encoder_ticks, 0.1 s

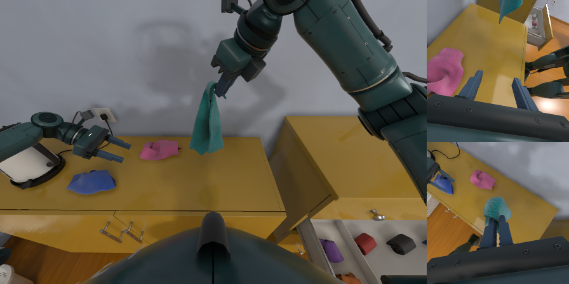R joints 91 24 -55 105 81 -99 30, 460 -21 651, 38 35 -85, 73 -69 4, 7. L joints 58 70 -65 81 134 -77 -84, 462 324 421, 3 -79 -61, -99 -9 6, 59. Torso joints 429. Base. Head 0 43. Camera 112 0 799, 73 0 -68, 0 -100 0
3084,2318,1426,3243,2967,921,2390,7,2713,2848,1308,2966,3569,1168,1091,59,429,0,0,2048,2047,2538

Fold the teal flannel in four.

3110,2306,1404,3239,2963,899,2498,7,2684,2826,1323,2941,3628,1172,1045,59,428,0,0,2048,2048,2538
